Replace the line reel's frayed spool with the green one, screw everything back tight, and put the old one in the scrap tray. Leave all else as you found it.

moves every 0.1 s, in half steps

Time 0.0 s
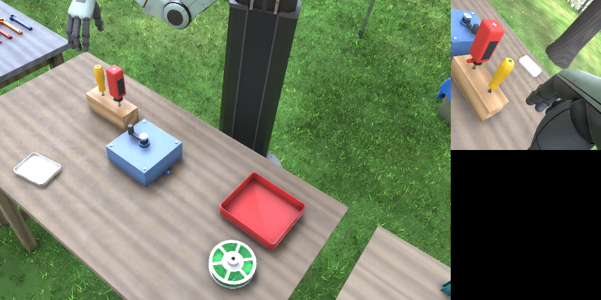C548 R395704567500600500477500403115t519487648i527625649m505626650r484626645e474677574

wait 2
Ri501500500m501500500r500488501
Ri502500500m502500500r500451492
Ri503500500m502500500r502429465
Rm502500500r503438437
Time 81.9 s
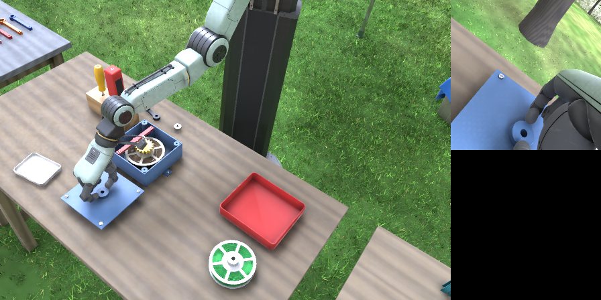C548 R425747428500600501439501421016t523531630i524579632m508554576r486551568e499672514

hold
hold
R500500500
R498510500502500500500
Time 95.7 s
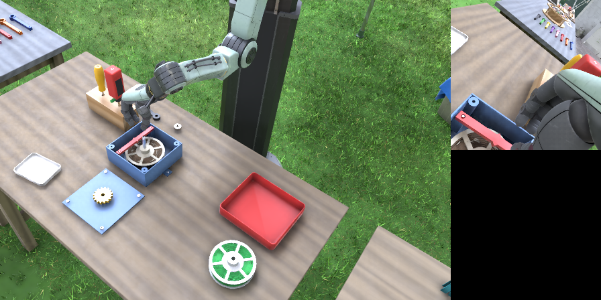C548 R448725482499600499421500561023t519535649i531577650m508578650r487548580e525686534

R507542515
hold
hold
R500504500
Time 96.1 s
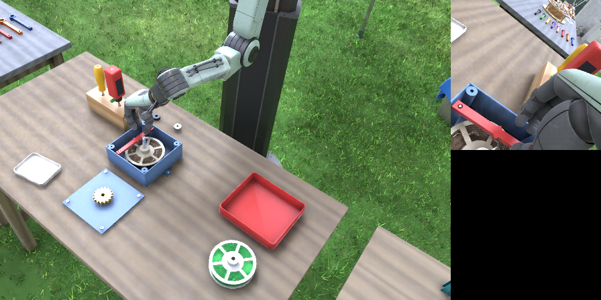C548 R448731483499600499421500561023t519535649i531577650m508578650r487548580e527686537

R498520500502500498500
R498538500
R498536498
R500526500t500502500i500499500m500499500
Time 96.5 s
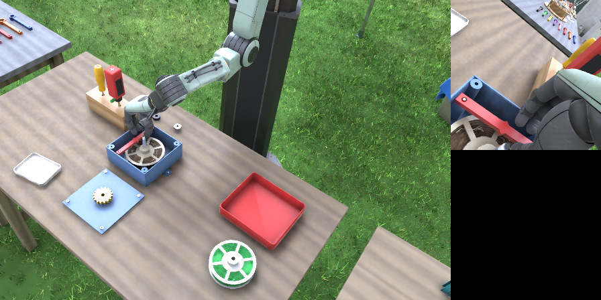C548 R448737483500600501421500561023t519535649i531577650m508578650r487548580e526686536

R502514500t500505500i500495500m500495500
R502508500
R500504500t500501500i500499500m500501500
Rt500506498i499497499m500498499r500500499
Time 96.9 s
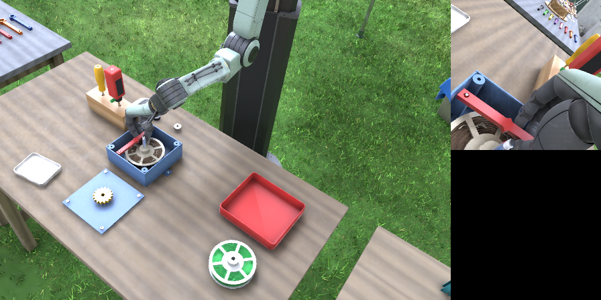C548 R448739483500600500421500561015t520539649i531573650m508574650r487548580e527686536

Rt501514496i499493498m499494498r500500496
Rt502522493i498489497m499489497
Rt502522492i498489496m499489496r500500496
Rt502520493r500500497
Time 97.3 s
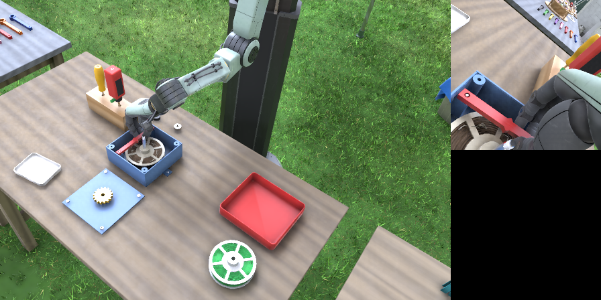C548 R448739483500600500421500561009t520544647i530572650m508572649r487548576e527686536

Ri499489496r500500497
R500498500t503520492i499488496r500500497
R500494500t503521492m500490495r500501497
R500492500r500501497
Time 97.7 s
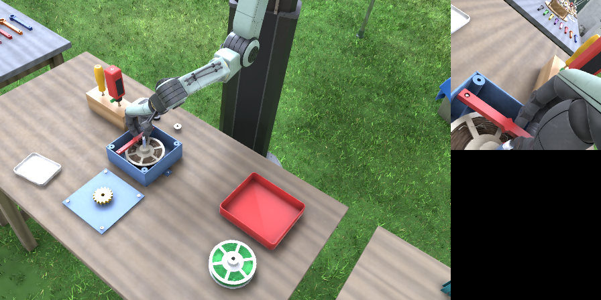C548 R448739483500600500421500561009t520544647i531571650m508571649r487549572e527686536

R500488500
R500480500t502521492r500501497
R498474502
R483476513
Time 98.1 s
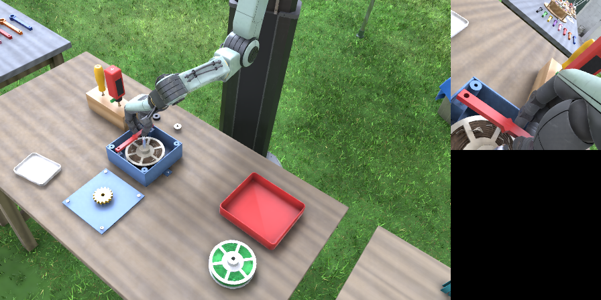C548 R448735483500600500421500561009t520544648i531571650m508571649r487550569e526686536

R468482524r500502499
R464498528
R470512524
R483516513
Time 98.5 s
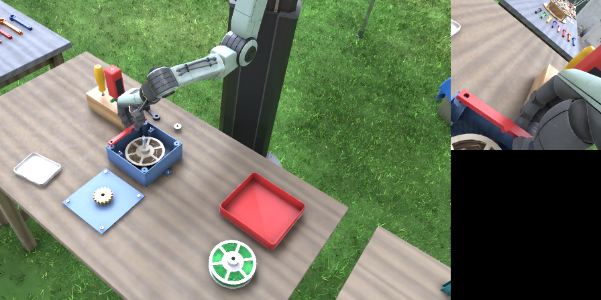C548 R441734489501600500421500561009t520544648i531571650m508571649r487552568e525686537

R496514504t502516495i499491497m499492497
R500510500t500505498i500497499m500497499
R500506500t500499500i500501500m500501500
hold
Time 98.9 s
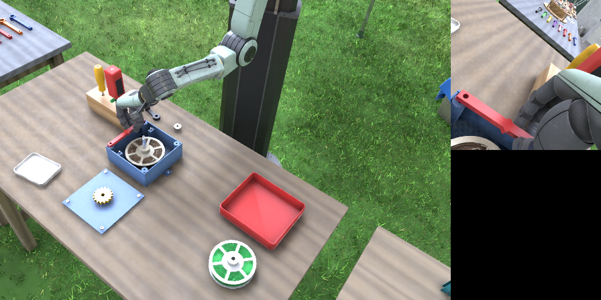C548 R440736489500600500421500561011t520542648i531572650m509572649r487552568e525686537

Ri500501500m500501500
Rt500500499i500501500m500501500
R502500500t500498500i500503500m500503500
Rt500492500i500507500m500507500r500498503
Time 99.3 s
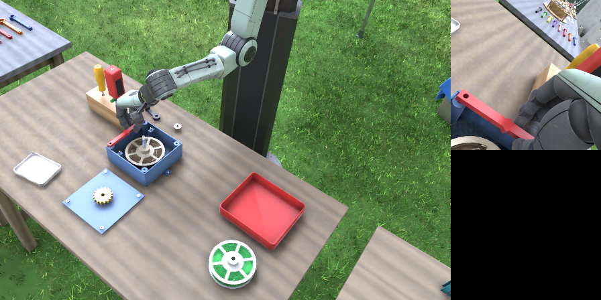C548 R440736489500600500421500561014t520541647i531574650m509574649r487552568e525686537

Rt500491501i500506500r500497507
Rt500493501m500504500r500497508
Rr500498507
Rr500499505
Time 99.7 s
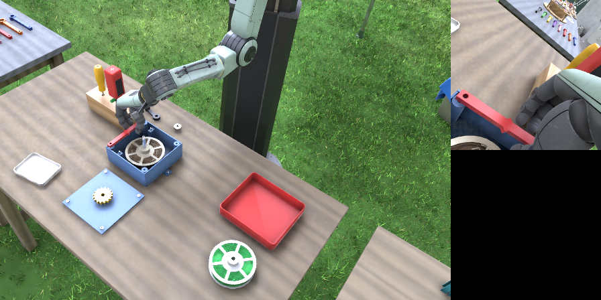C548 R440736489500600500421500561028t519533649i531580650m509580649r487549576e525686537

R500490500t500499500i500502500m500501500
R502454494t500495500i500505500m500505500r500500502
R507422486500498500500t500492500i500508500m500508500
R518436471500486498500
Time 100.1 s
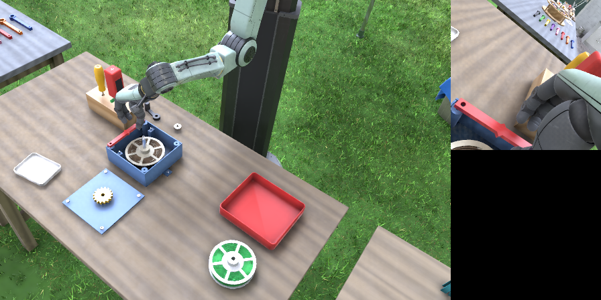C548 R441727488500600500420500560037t519528649i531584650m509584649r487548579e524686536

R527468458500474498500
R532490448500466500500
R534502444500464500500
R532524450500470500500
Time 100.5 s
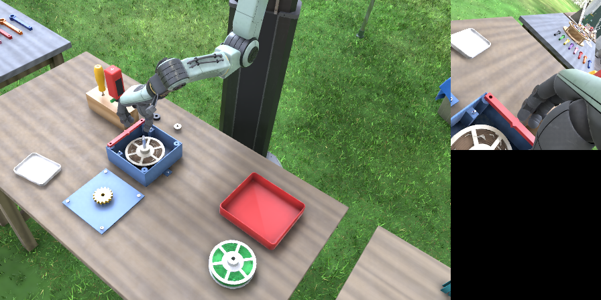C548 R448723477500600501408500540044t519525649i531588650m509588649r487548579e527686536

R527540460498478500500
R516532477498488500500
R505518492
R500538500
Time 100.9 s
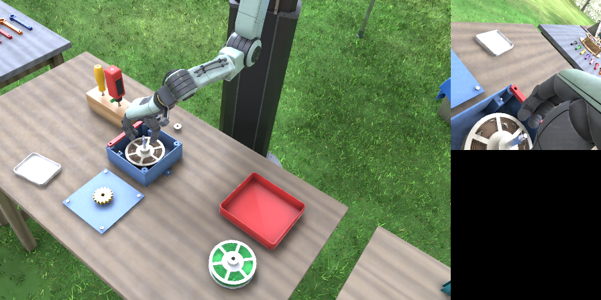C548 R452730472500600501405500530045t519525649i531588650m509588649r487548579e528687537

R500564502
R502556502
R502534500t500503500i500499500m500499500
R500516500t500506500i500495500m500495500
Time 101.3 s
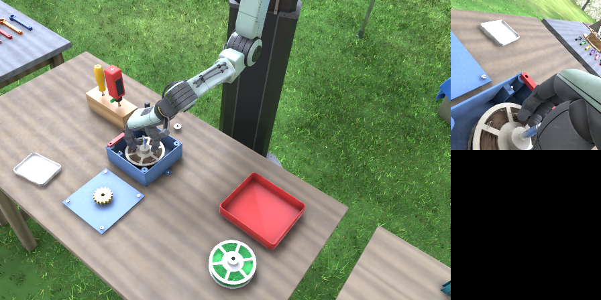C548 R452741472500600500405500530044t519525649i531588650m509588649r487548579e529687538

R500508500t500509500i500492500m500492500
Rt500511500i500490500m500490500
Rt501500500i500499500m499500500
Rt500503499i499500500m499500500r500500499
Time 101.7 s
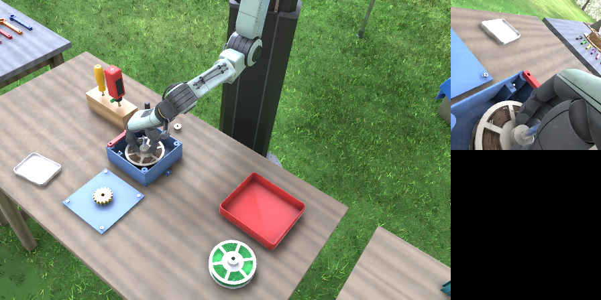C548 R452742472500600500405500530027t519533649i531579650m508580650r487548579e529687538

Rt501509497i499498499m499498498r500500497
Rt501520495i499490498m500490497r500500496
hold
Rr500500497
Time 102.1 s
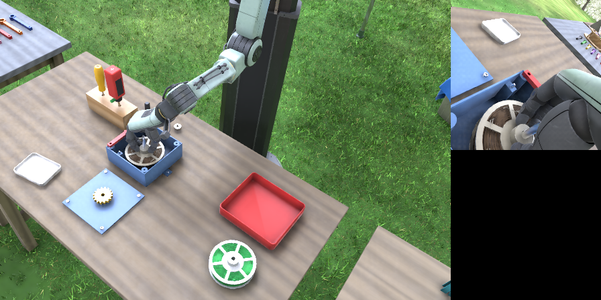C548 R452742472500600500405500530023t520536648i531578649m508578649r487548576e529687538

Rr500500497
Rr500500497
R498494500t502517495r500501497
R498484500r500501497
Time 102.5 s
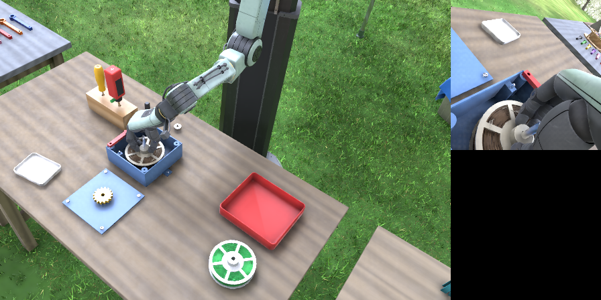C548 R452741472500600500405500530023t520536648i531577650m508578649r487548572e529687538

R498450500
R498414500r500501497
R498398500
R496400500
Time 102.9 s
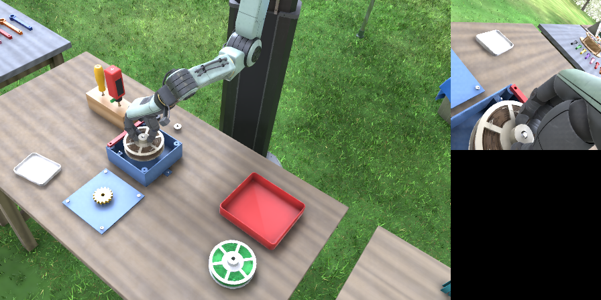C548 R452726472500600500405500530023t520536648i531578650m508578649r487550569e528687537

R496420500r500502499
R500440496
R515448481
R533452464
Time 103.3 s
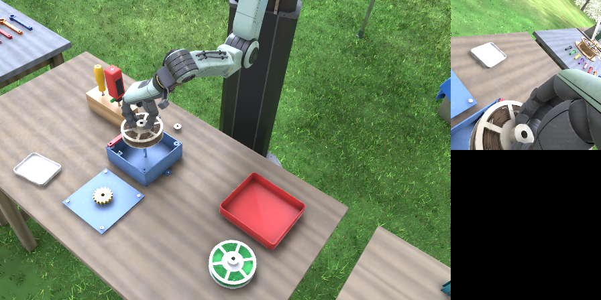C548 R453712470500600500405500530023t520536648i531578650m508578649r487552568e526686533

R548484449500502498500
R556522440500504498500
R559542436502506500500
R556546438
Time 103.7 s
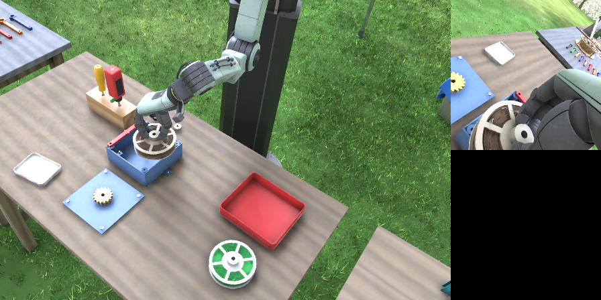C548 R465714458500600501406500533023t520536648i531578650m508578649r487552568e527684526

R556544440498504500500
R556544442498504498500
R556544440498504498500
R556544438
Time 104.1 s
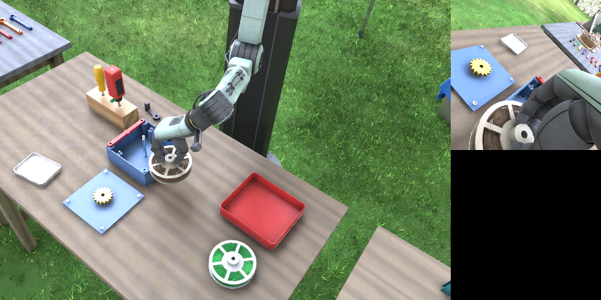C548 R477725444500600501407500536023t520536648i531578650m508578649r487552568e530682518

R554546440500504500500
R550550445
R535558464
R519562483
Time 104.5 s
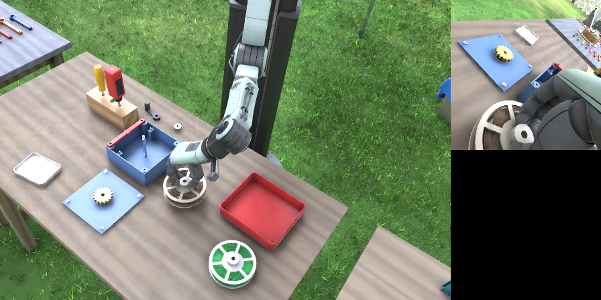C548 R488737433500600501408499538023t520536648i531578650m508578649r487552568e532678509

R506544494
R500522498t502512497i499494498m500494498
R498510502t501504499i500498499m500498499
R500504502t500499500i500501500m500501500
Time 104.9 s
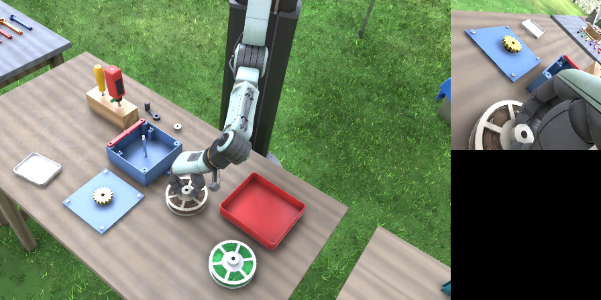C548 R489744432500600501407500538024t520536648i531578650m508578649r487552568e532678508

hold
Rt500499500i500501500m500501500
Ri500501500m500501500
Rt500497500i500503500m500503500
Rt499492500i500507500m500508500r500499503
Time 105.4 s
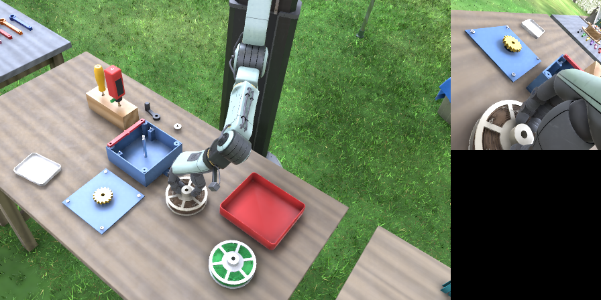C548 R489744432500600501407500538030t520533648i531581650m508582649r487552568e532678509

Rt499491500i500507500r500499506
Rr500499506
Rr500499507
R502494496r500499506
